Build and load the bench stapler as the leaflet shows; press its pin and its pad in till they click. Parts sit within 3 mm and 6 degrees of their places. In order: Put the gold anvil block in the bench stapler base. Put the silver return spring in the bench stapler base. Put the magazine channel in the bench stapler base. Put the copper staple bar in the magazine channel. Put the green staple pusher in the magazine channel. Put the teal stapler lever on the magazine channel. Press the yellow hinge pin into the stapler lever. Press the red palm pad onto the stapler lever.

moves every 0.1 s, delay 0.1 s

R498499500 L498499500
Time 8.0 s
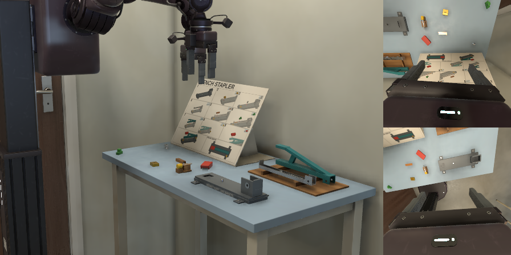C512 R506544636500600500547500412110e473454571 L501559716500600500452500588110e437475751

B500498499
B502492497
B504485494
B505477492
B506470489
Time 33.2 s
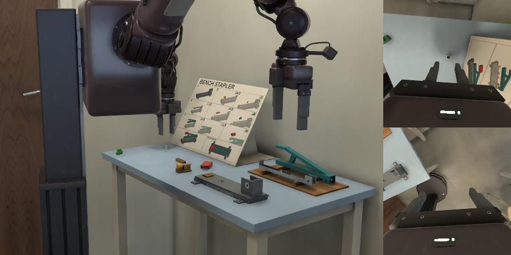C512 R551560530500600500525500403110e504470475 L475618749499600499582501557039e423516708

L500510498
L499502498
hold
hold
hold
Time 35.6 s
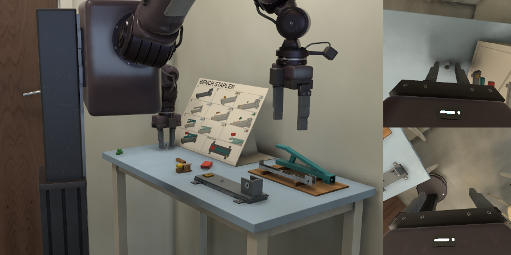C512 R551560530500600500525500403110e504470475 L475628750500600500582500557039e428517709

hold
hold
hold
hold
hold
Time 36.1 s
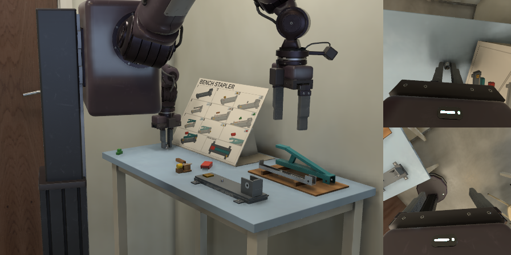C512 R551560530500600500525500403110e504470475 L475628750500600500582501557014e429517709

hold
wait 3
L501485498
L503473493
L508474477500503500500
L514481460500505500500
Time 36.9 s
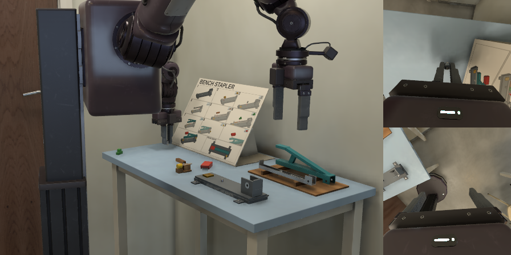C512 R551560530500600500525500403110e504470475 L477621747500600500582500557014e423516708

L519488452500506500500e492503496
L521493450500507500500
L521495449500507500500
L519496448500506500500
L519496448499506500500
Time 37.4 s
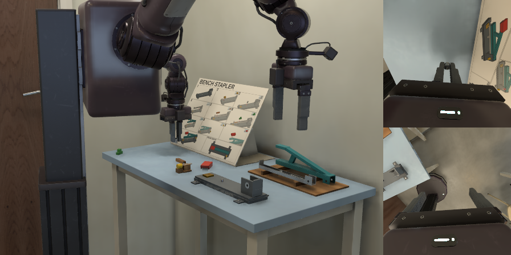C512 R551560530500600500525500403110e504470475 L487616721500600501589500546014e422517707

L520495449499506500500
L520495449500506500500
L520495449500507500500
L520495449499507500500e534498507
L520495450499506500500e541496506
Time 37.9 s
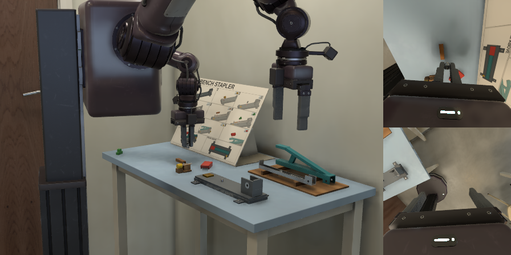C512 R551560530500600500525500403110e504470475 L498614692500600500594500535014e435516710

L521495450500506499500e546496503
L520496449500507499500e549497499
L519495449500507500500
L519495449499506500500
L520495449499506500500
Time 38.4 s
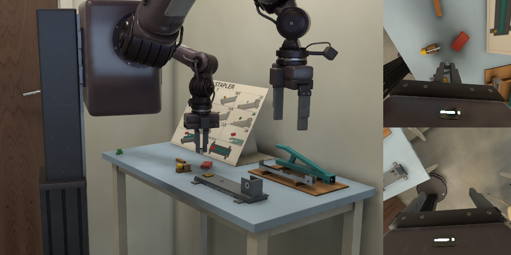C512 R551560530500600500525500403110e504470475 L510611664500600501597500523014e462515709

L520496449500507500500e559498481
L520496449500507500500
L519497451500506500500
L515508461499505500500
L511519472499504499500
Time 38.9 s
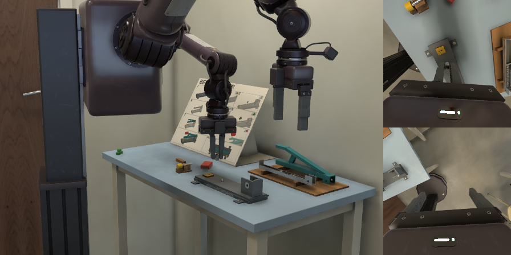C512 R551560530500600500525500403110e504470475 L521610637499600501599501511014e490516696

L505521486
L500517497
L499510501
L499505501
hold
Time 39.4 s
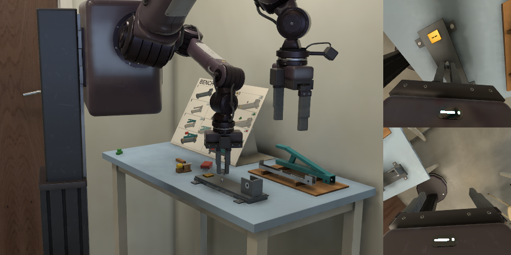C512 R551560530500600500525500403110e504470475 L523619631500600500600500508014e494521692

L499501500
L499500500
hold
hold
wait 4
L498500502
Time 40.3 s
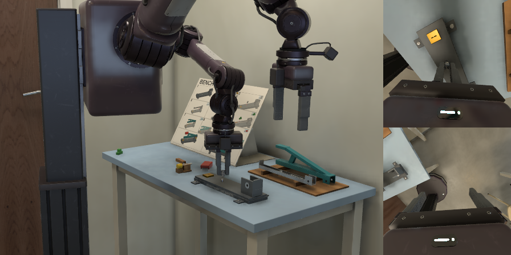C512 R551560530500600500525500403110e504470475 L523620631500600500600500508014e494521692

hold
hold
hold
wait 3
L499501500
L499502500
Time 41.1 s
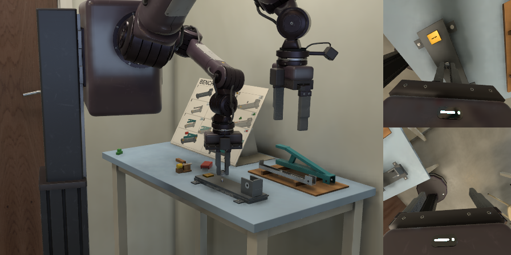C512 R551560530500600500525500403110e504470475 L523620632500600500600500508014e494521692

L499502500
L498501500
L498501500
hold
hold
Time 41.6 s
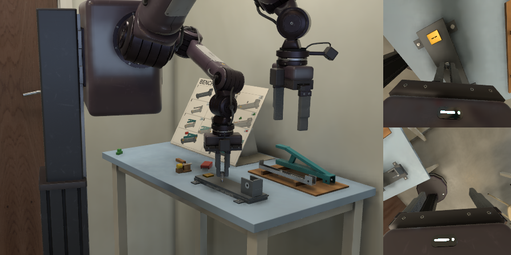C512 R551560530500600500525500403110e504470475 L522621631500600500600500508014e494522692

hold
L499500500e502497499
L499501500
L499502500
L499503501
L499505501
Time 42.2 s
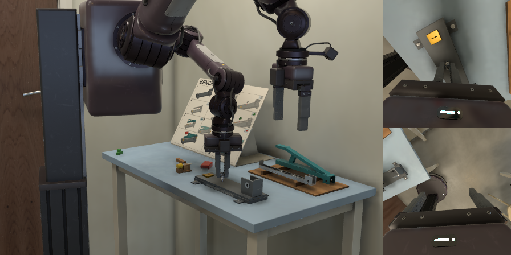C512 R551560530500600500525500403110e504470475 L522622631500600500600500508014e494521692

L499506500
L499505501
hold
hold
L499500501500500500511
hold
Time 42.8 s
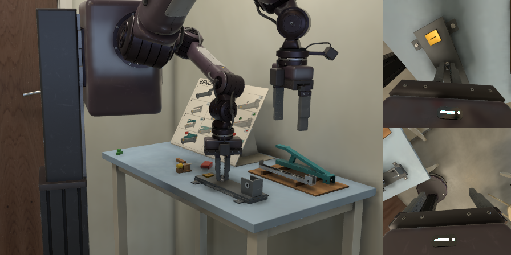C512 R551560530500600500525500403110e504470475 L522624631500600500600500508014e495522692

hold
hold
hold
hold
L499487500500501500500
L501474500500503500500
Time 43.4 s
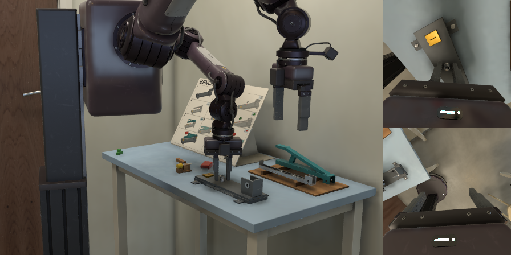C512 R551560530500600500525500403110e504470475 L522624632500600500600500508025e494521692

L509471502500514500500
L516475504500526500519
L521483505500532500500e507483494
L523492505500534500500
L523496506500535500500
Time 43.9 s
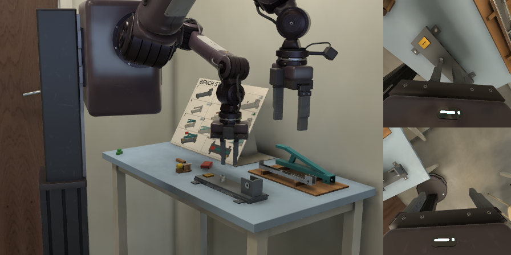C512 R551560530500600500525500403110e504470475 L530611633500600500595500468025e496513691

L522496506500535500500
L522496505500535499500
L522496505500535499500
L523496506500534500500e510489489
L523496506500534500500e510488488
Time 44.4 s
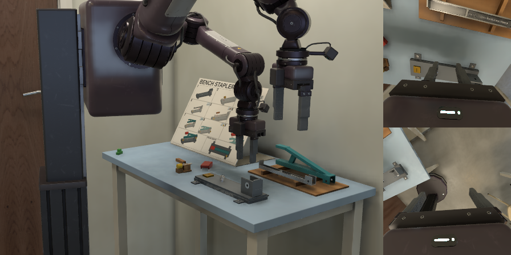C512 R551560530500600500525500403110e504470475 L544610636500600500554500416044e501508686

L523496505500535499500e510490487
L522496505500535500500
L522495506500535500500
L522496506500535500500
L522496505500535499500
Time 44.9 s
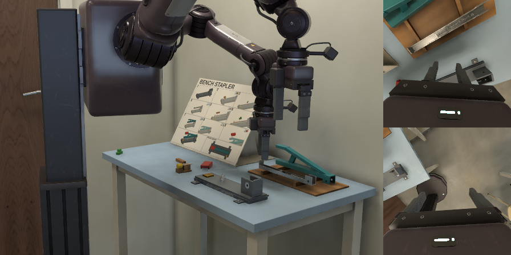C512 R551560530500600500525500403110e504470475 L557608639499600500490500401044e506503679

L522496506500535499500
L522496506500534500500
L522498506500534500500
L521508505499532500500e511511484
L517517505500528500500e511522486
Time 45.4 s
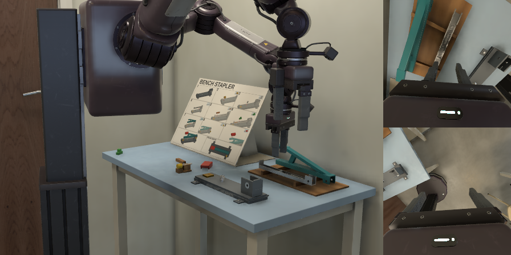C512 R551560530500600500525500403110e504470475 L570607641500600500431500428044e511503670

L509522503500517500500e508523491
L502520501e505516494
L498512501
hold
L499499500500500499500
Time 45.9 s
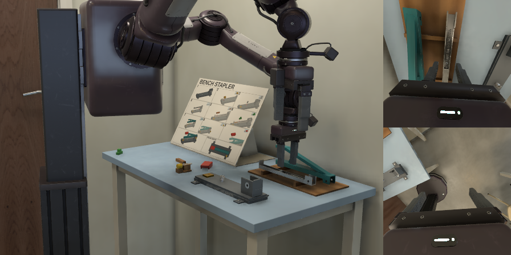C512 R551560530500600500525500403110e504470475 L574616642499600500418499443044e513509667

hold
hold
hold
L498511501
L498521501
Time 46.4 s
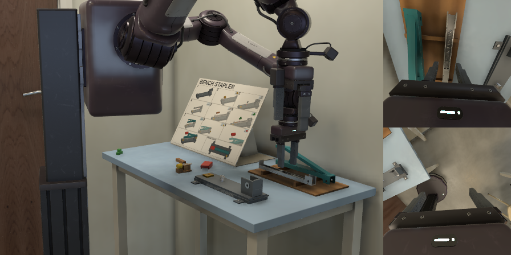C512 R551560530500600500525500403110e504470475 L574618642500600500418500443044e513510667

L498522500500501500500
L500515500e502517495
L499508501e499515499
Le500507499
hold
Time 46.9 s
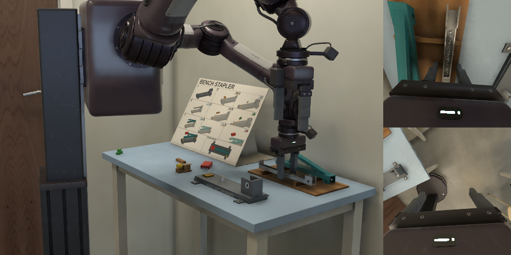C512 R551560530500600500525500403110e504470475 L574625642500600500417500444044e514517666

L498499500500500500460
L498499500500500500460
L499499501500500500460
L499499501500500500462
hold
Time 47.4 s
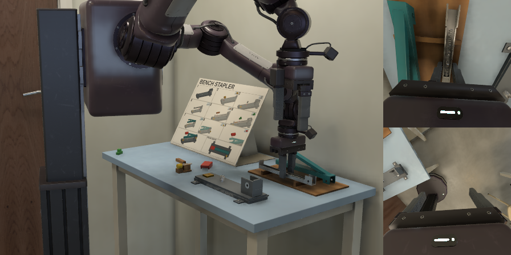C512 R551560530500600500525500403110e504470475 L574625642500600500417500444020e514517666

hold
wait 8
L497487500
L494474499
L483467494
L467469489
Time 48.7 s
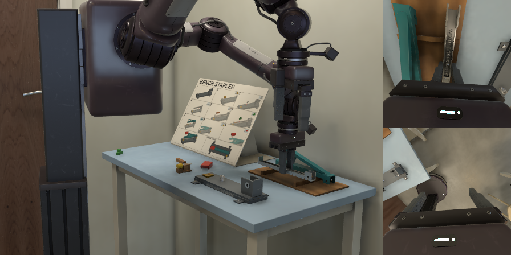C512 R552560530500600500525500403110e504470474 L572618641500600500417500444020e512511670

L457476484
L452483482
L451487481
L452487481
L451487481
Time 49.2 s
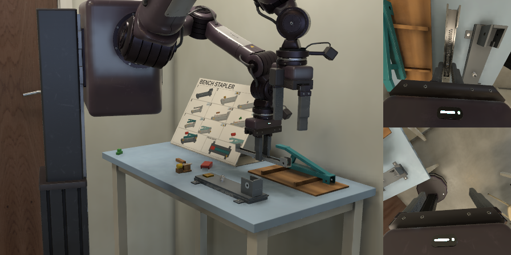C512 R551560530500600500525500403110e504470475 L545607631500600500417500444020e503504682

L453489481500499500500e492494509
L461502485e498501503
L472515489e503509499
L485519494e504512498
L495516498e504510497
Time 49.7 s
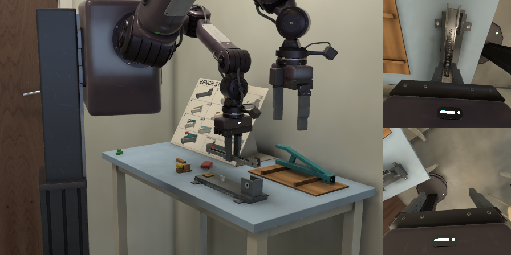C512 R551560530500600500525500403110e504470475 L528610624500600500418500443020e502506684

L498509500e502505499
L498503501
L499501501
hold
hold
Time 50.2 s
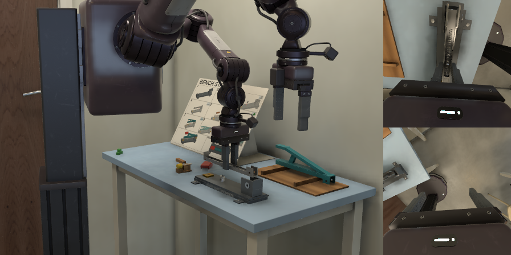C512 R551560530500600500525500403110e504469475 L527613624500600500418500443020e503508683

L499499500
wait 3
L499500499
L500501498500501500500
L500503499
L500504499
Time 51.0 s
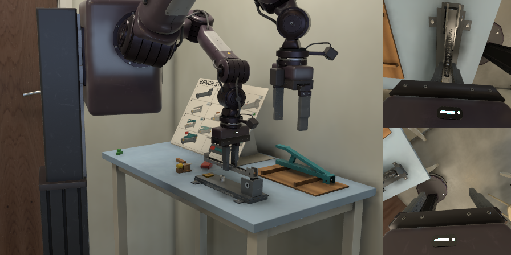C512 R551560530500600500525500403110e504469475 L528614623500600500417500444020e504509683

L499505500
L498505500
L499505500
L499504500
hold
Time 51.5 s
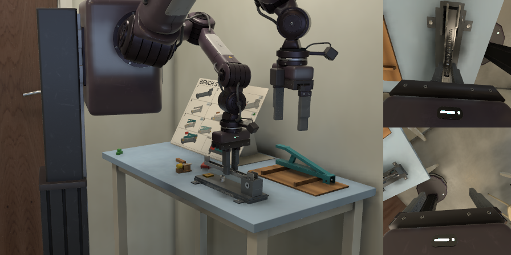C512 R551560530500600500525500403110e504469475 L528617623500600500417500444020e504511682

hold
L499499501
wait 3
L499499500500499500500
L499500500
L499501500
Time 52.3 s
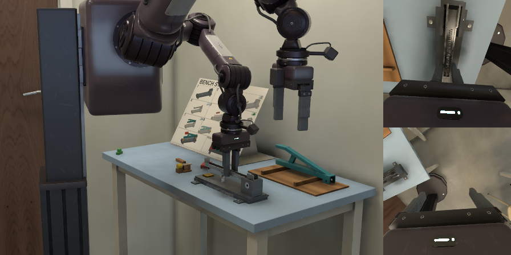C512 R551560530500600500525500403110e504469475 L528618623500600500418500443020e504511682

L499501501
L499501501
L499502501
L499502500
L499503500
